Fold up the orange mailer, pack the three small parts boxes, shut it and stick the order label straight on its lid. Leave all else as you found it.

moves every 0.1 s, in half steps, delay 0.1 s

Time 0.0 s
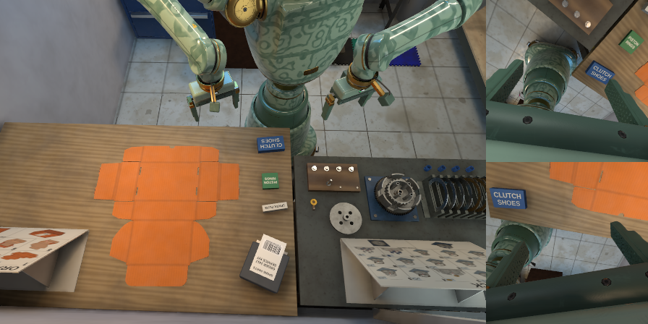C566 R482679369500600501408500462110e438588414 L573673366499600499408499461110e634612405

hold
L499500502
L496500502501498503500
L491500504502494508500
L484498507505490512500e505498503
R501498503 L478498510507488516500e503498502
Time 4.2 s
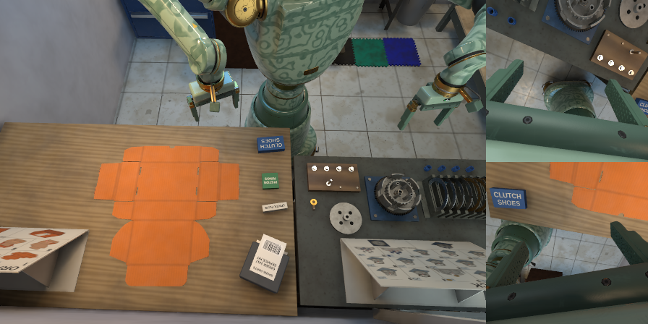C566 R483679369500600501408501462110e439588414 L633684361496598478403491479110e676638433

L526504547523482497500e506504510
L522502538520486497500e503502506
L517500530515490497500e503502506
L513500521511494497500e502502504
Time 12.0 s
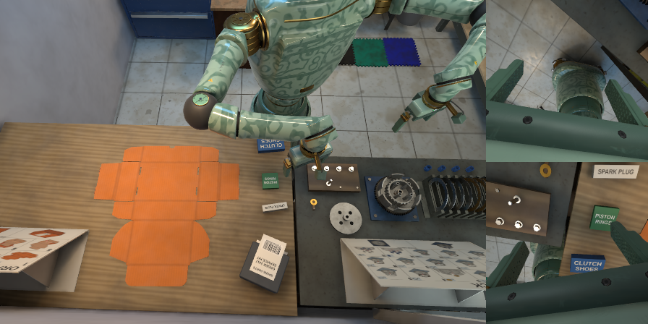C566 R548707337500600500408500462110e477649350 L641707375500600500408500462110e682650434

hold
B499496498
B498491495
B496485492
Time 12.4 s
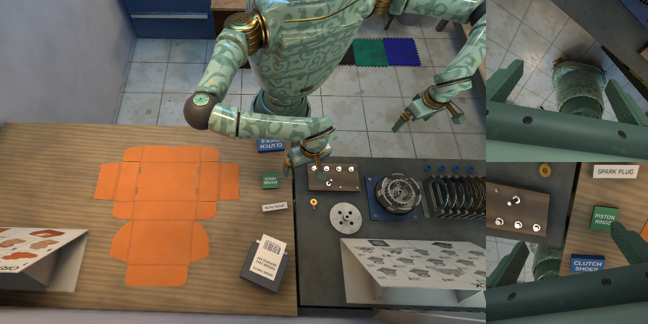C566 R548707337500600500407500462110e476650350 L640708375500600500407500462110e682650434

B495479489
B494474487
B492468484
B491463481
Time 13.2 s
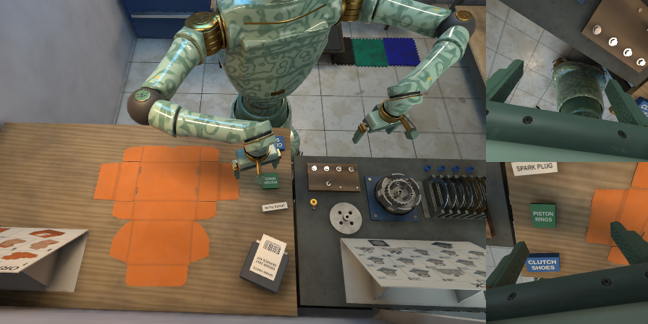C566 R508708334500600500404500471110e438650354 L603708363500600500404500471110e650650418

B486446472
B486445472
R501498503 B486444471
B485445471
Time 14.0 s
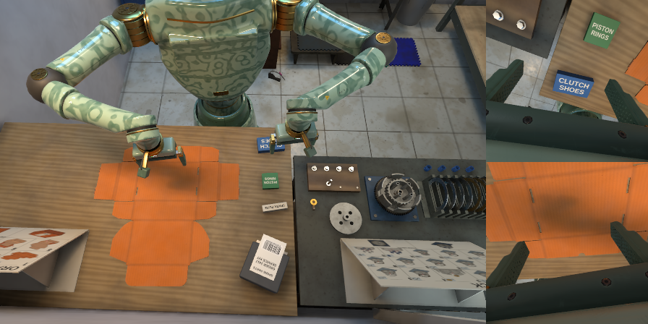C566 R436707339500600500401500488110e371649371 L535707352500600500401500488110e591650398

B488454476
B489458478
B490461480
B491466482
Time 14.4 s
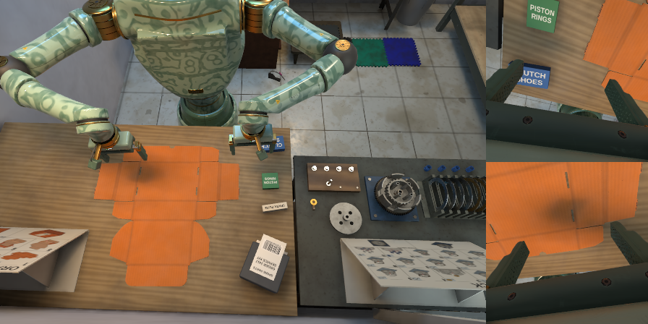C566 R406707345500600500400500495110e343650382 L506707350500600500400500495110e565650392

B493471485
B495476488
B496482491
B497489494
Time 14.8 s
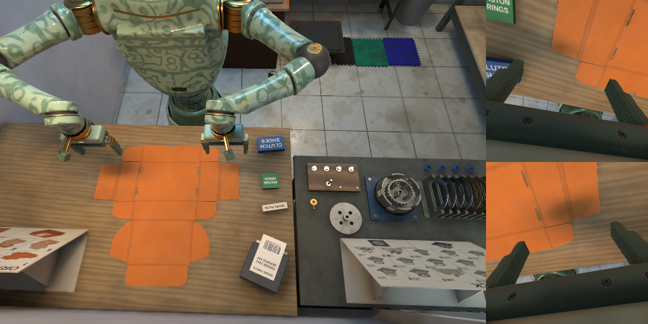C566 R387707350500600500400500500110e326650390 L487707351500600500400500500110e548650389

B498495498
hold
hold
hold
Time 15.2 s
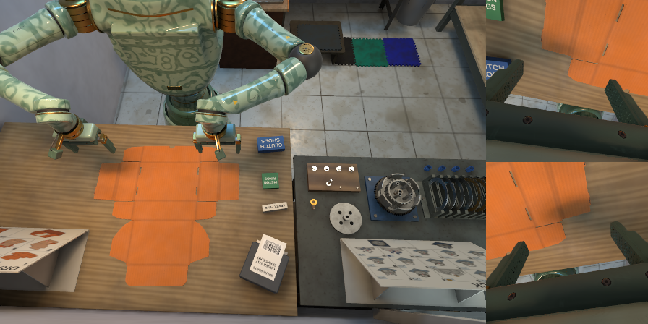C566 R383707352500600500400500501110e322650392 L483708351500600500400500501110e544650389

hold
hold
R512534516499500497476 L492534518500500504476
R522570531499498493460 L482568536501498507460
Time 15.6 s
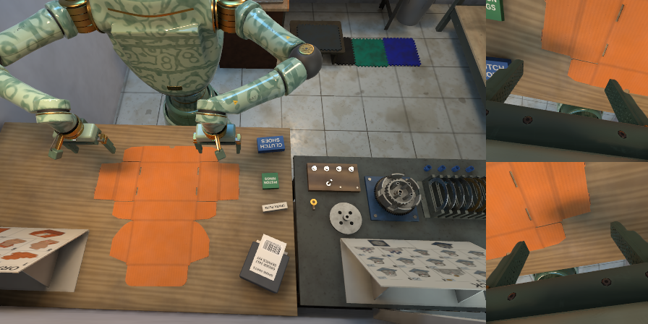C566 R383707352500600500400500501110e322649392 L483708351500600500400500501110e544650389

R526582535500498491460 L479580541501498507460
R526578535500498491471 L479578541500498509471
R523568532499498493500 L482568536500500509500
R520556525499500495500 L486554529499500506500
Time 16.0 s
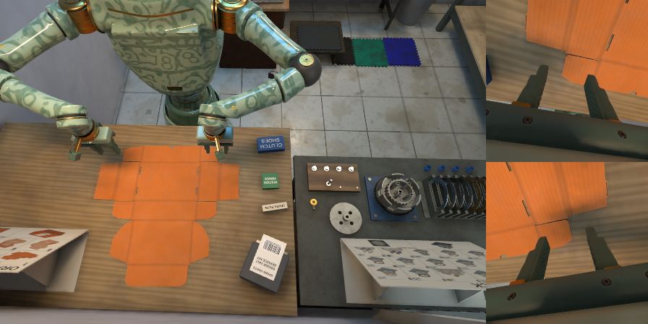C566 R388724359506600500400506500045e321660392 L478724359494600500400494500045e546660390

R512532516 L492530518500500504500
hold
hold
hold
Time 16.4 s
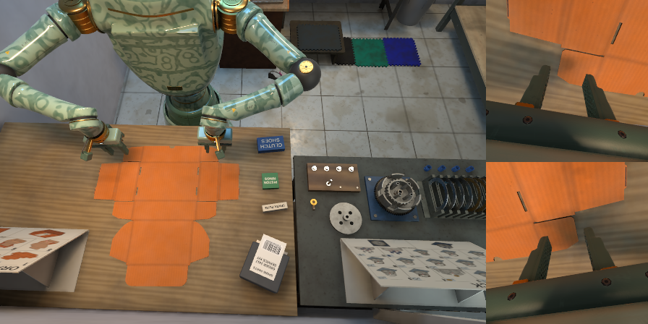C566 R391732362508600500400508500045e321664392 L476732363491600500400491500045e547665391

L500500500
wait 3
R497498501
hold
hold
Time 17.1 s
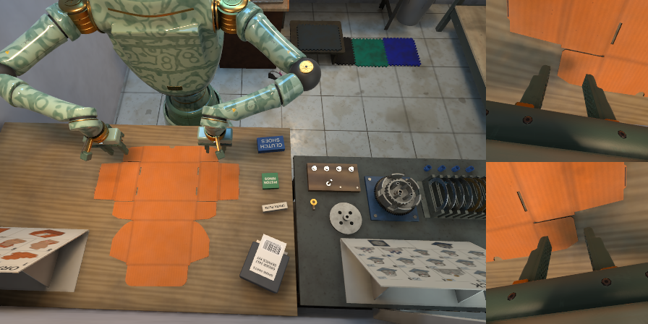C566 R390732362508600500400508500045e321664392 L477732363491600500400491500045e547665391

hold
R501516505 L499516502
R498544515 L500544504
R497560514 L500560504
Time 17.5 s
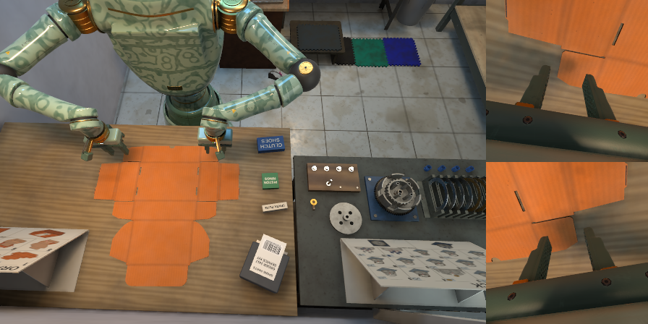C566 R390735363508600500400508500045e321665392 L476735363491600500400491500045e546665391

R498554508 L501556503
R500544504 L501544503
R499532502 L500530500
R500526500 L499530502
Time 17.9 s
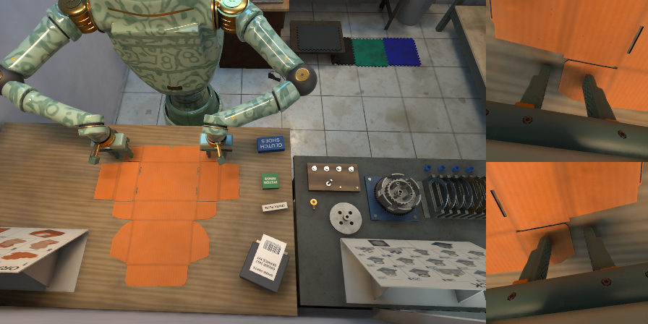C566 R390744365508600499400508499045e321672393 L477744363492600499400492500045e545671391

R500524500 L499524502
R500516500 L499516502
R500510500 L499510502
R500504500 L499506502
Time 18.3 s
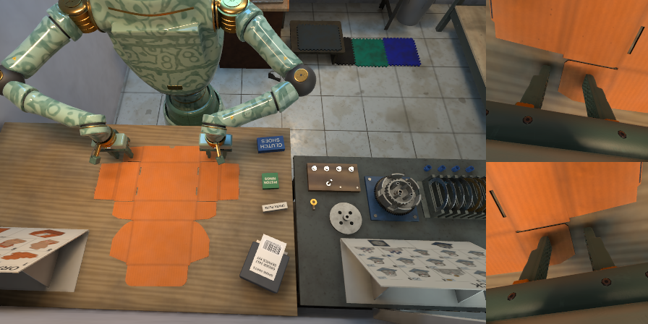C566 R390745365507600500400507499045e322672392 L477744363493600499400493500045e544671390

R500502500 L499502502
hold
R500502500 L499502502
hold
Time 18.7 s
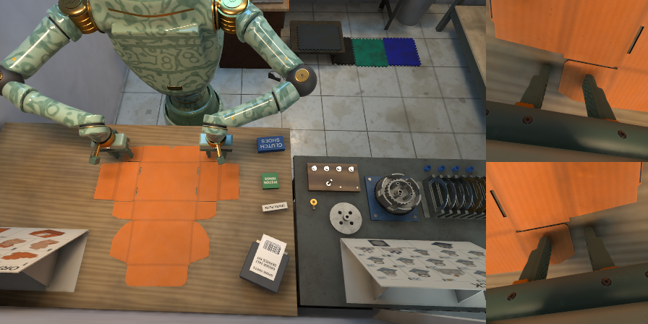C566 R390744365508600500400508500045e321672393 L477744363492600500400492500045e545671391

R500500500
R500502500
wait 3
R510504506 L492502507
R519504511 L482504511
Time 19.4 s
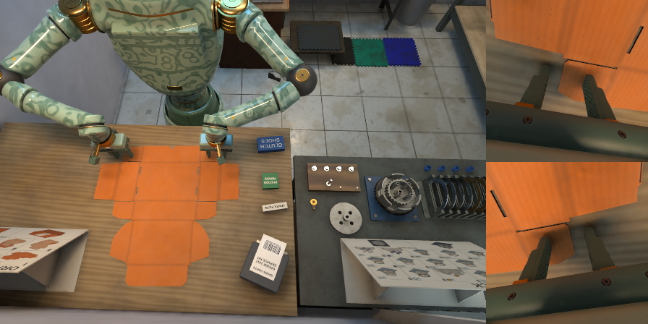C566 R390744365508600500400508500045e321672393 L476744363492600499400492500045e545671391

R524504511 L477504508
R524504507 L476504505
R519504504 L479504504
R515504502 L485502503
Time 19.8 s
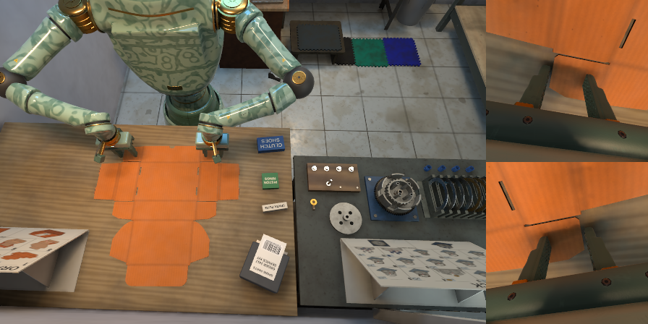C566 R394744366507600500400507499046e324672391 L473744364493600500400493500046e543672389

L490502501
hold
hold
R509492500 L493492501
R509482500 L492482502
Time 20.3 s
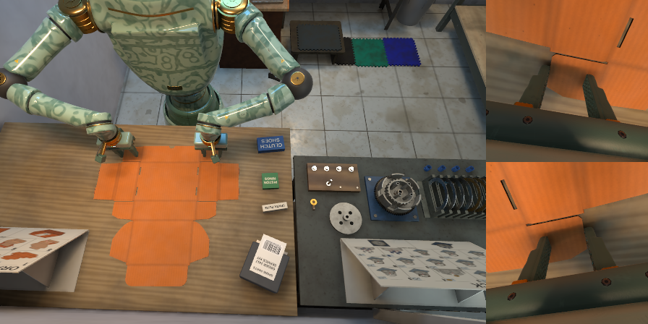C566 R394744366506600500400506500046e325672390 L472744364493600500400493500046e542672388

R512472500 L489472503
R515468502 L486468501
R520466502 L481466501
R524466502 L477464501
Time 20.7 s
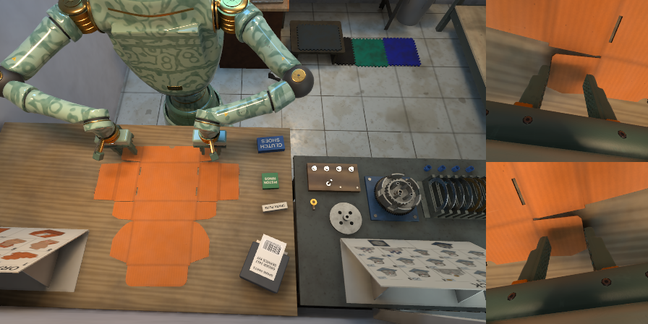C566 R395739366507600500400507500046e324669390 L471738364493600500400493500046e542669388

R527466501 L474466501
R522474501501500494500 L478474502500500504500
R493496501501500487500 L509496500499500513500
R461518501500500479500 L538518501500500521500
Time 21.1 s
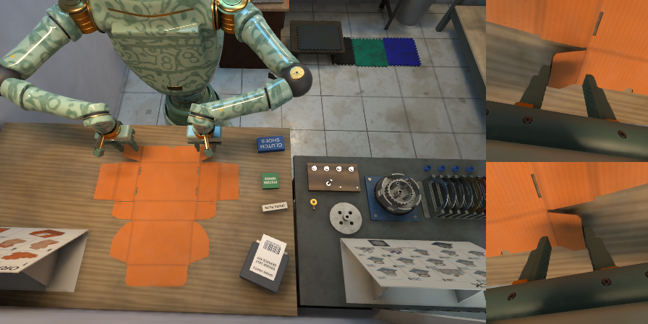C566 R399733366509600500400509500045e326665388 L468732364491600500400491500045e540665386

R460540502499500481500 L539540504501500519500
R477552501498500487500 L521552503499500513500
R503540499499500493500 L496538500
R523516499 L477514501
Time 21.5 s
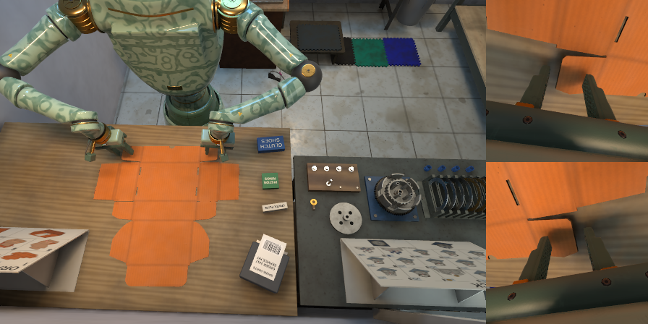C566 R392742366520598500402520500045e317672397 L475741364479598500402479499045e549672395

R527490501 L474490501
R522474501 L479474500
R522466501 L478466502
R524466502 L477468501
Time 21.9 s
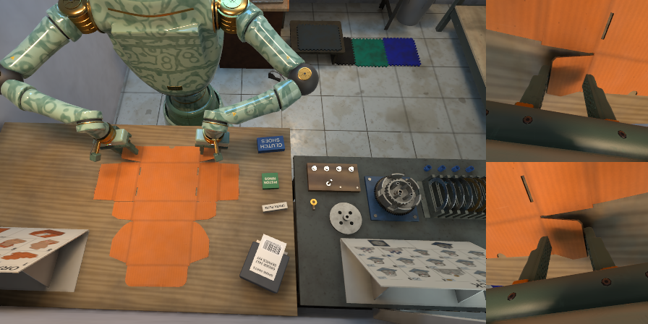C566 R397739366521598500402521500045e320672394 L469738364479598500402479499045e547672392

R530468501501500498500 L472468500501500503500
R534470501500500496500 L467470502500500504500
R540472502499500493500 L461472501501500507500
R546476501499500490500 L454476499500500509500
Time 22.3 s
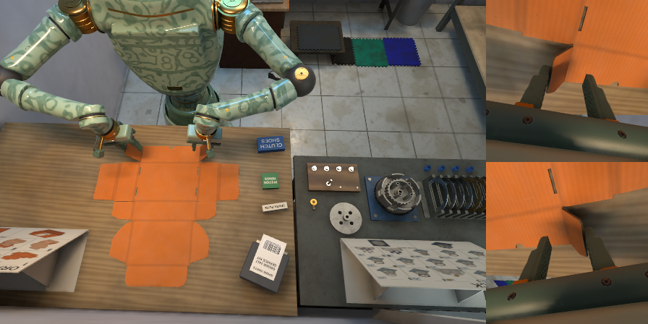C566 R404732366523597500403523500045e323669391 L463731364477597500403477499045e543669389

R547486499501500487500 L452486500499500513500
R546498501500500484500 L453498501500500516500
R545510502500500484500 L458510501500500516500
R541518500499500486500 L461518501500500516500
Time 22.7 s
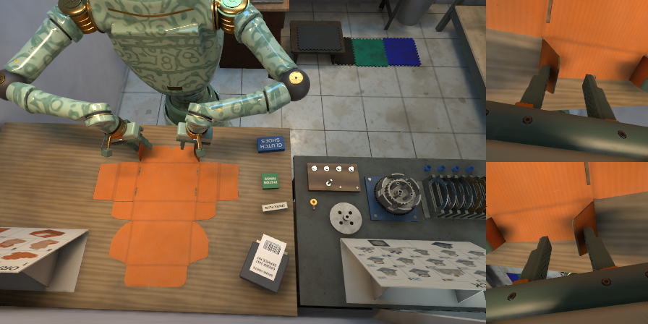C566 R414731366532595500405532500045e327670388 L453730364468595500405468499045e539670386

R534524501499500486500 L465524501498500515500
R530528501499500486500 L469528501499500513500
R521528500 L478528502
R513524501 L486524501
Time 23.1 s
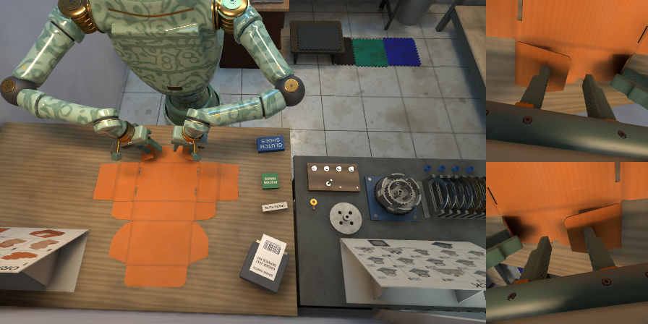C566 R422736366542591500409542500045e330677388 L445735364459591500409459500045e537677386

R508518502 L490518501499500502500
R503512502 L495512501
R502506501
R499498502 L502496501
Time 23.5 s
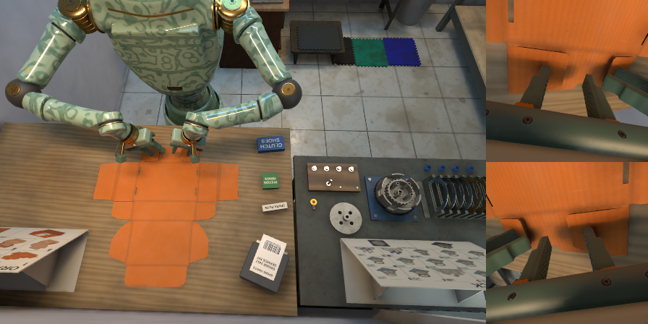C566 R423739366542591500409542500045e331680388 L443739364458591499409458500045e535680386

R490478501501500503500 L511478501500500496500
R477460501501500507500 L525460500500500491500
R458456501499500513500 L543456501501500487500
R447464493500500521500 L555464492500500479500
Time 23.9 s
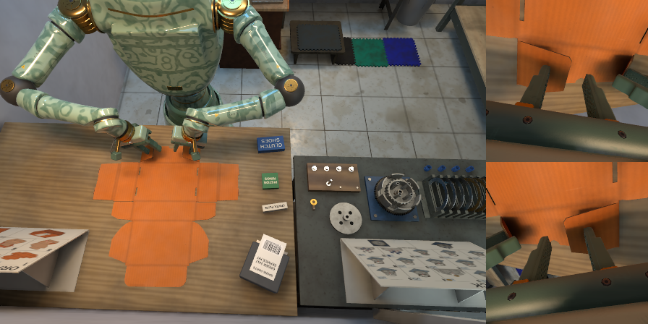C566 R419734366538592500408538500045e330677388 L447733364462592500408462500045e536676386

R449480444502500522500 L550482444500500479500
R456498395501500519500 L544500394500500479500
R456514376502500517500 L546516374501500482500
R447524375500500516500 L553524374500500484500
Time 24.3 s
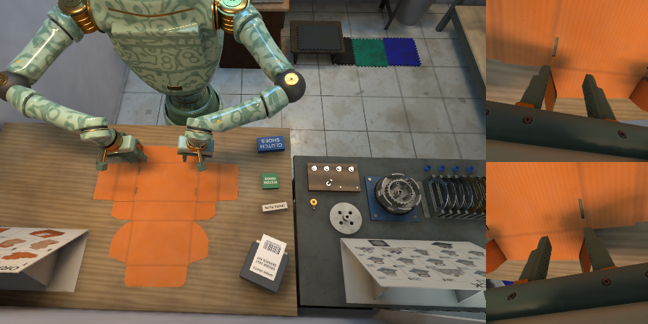C566 R409731351524597500403524500045e331669385 L458730349476597500403476500045e536669384

R441530381498500515500 L559530380499500486500
R440532383498500515500 L560532382497500485500
R447530391497500514500 L555530391497500485500
R454528407498500512500 L546528407498500487500
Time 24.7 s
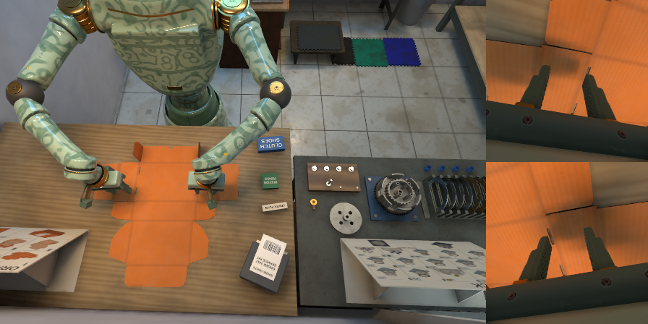C566 R396738324513599501401513500045e342671380 L471737323487599501401487500045e525671378

R472524447498500508500 L526524446
R491520483 L508520482
R500516500 L500516500497500498500
R503514502 L496512502
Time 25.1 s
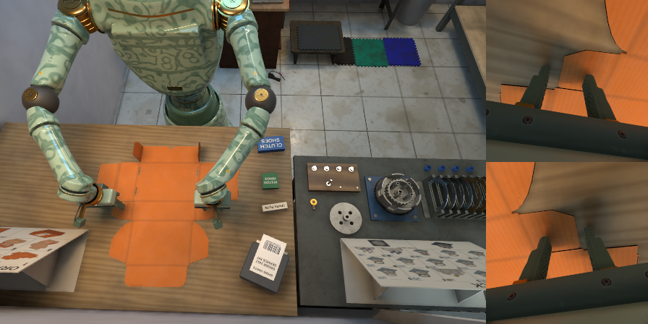C566 R392743315509600501400509499045e352674376 L476742313491600501400491500045e515674375

R507510499 L493510501
R510506499 L491506500
R516504500 L484506500
R521504500 L478506502
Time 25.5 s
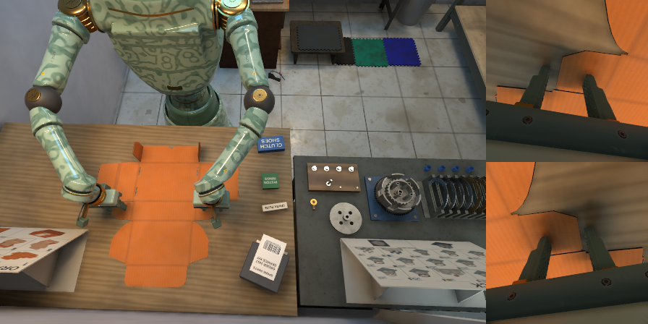C566 R393745315508600500400508499045e353675376 L475743313492600500400492499046e514675375

R516504500 L479506500
R512504500 L484506500
R509504500 L488504500
L488504500
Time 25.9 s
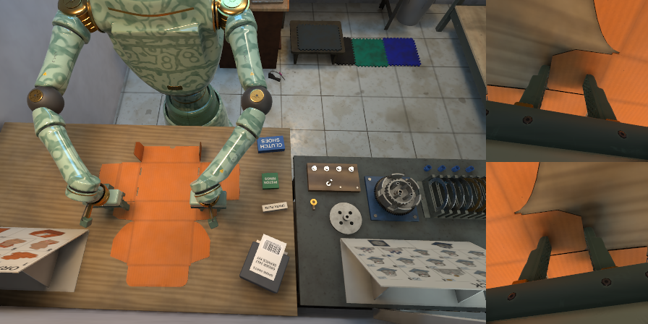C566 R395745315507600500400507499046e355675376 L473744313493600500400493499046e512675375

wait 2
R508494498 L491492500
R508482498 L492482498
R512472500 L491472500500500504500
R515468502 L487468502
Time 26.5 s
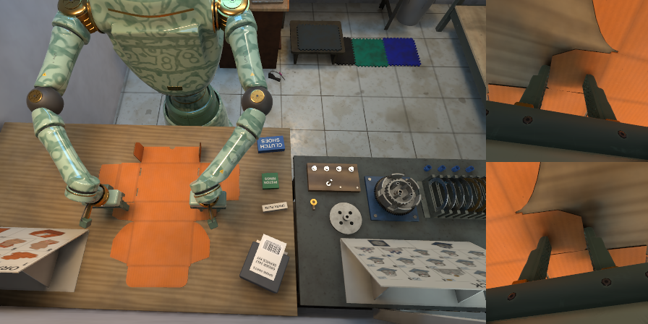C566 R395743314507600500400507499046e355674376 L473742312493600500400493500046e512674374

R520466502 L482466504
R524464502 L477464501
R527466501 L474466501
R522474501500500496500 L478474502500500504500
